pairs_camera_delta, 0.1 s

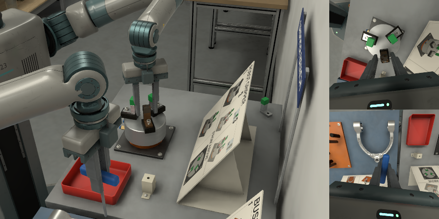R -133 152 821, 1 81 59, 43 -54 72, 17. L -57 1 1238, 0 81 58, 97 -15 20, 44. Base. Camera 877, 0 -81 -58

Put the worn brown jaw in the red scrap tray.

R: position x=+0 y=-1 z=+0 rotation rx=-0.2 ry=+0.0 rz=+0.0 grip=-17 | L: position x=+0 y=+0 z=+0 | base forward=+0 left=+0 turn_left=+0.0
